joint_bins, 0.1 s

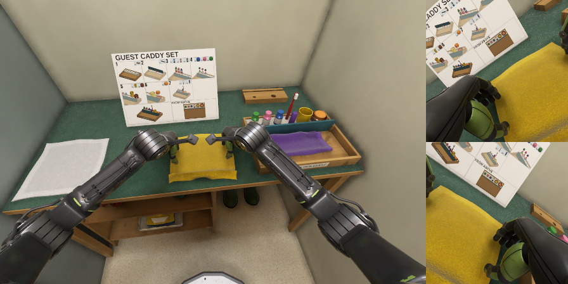R joints 37 17 -44 95 16 -75 40, 554 -51 56, 6 11 -99, 99 13 8, 46, tips 15 16 124, 21 77 125, 4 77 125, -13 78 121, -28 80 109. L joints 36 29 -46 105 16 -81 57, 529 136 56, 6 -8 -99, -99 -13 -5, 46, tips 15 -17 124, 21 -77 126, 4 -78 125, -13 -78 122, -28 -80 110. Torso joints 433. Base. Head 0 48. Camera 103 0 600, 67 0 -75, 0 -100 0

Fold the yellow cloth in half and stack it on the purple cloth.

128 127 127 123 127 131 127 122 128 128 128 128 128 128 128 128 128 128 128 128 128 128 128 128 127 127 124 127 130 128 121 128 128 128 128 128 128 128 128 128 128 128 128 128 128 128 128 128 128 128 128 128
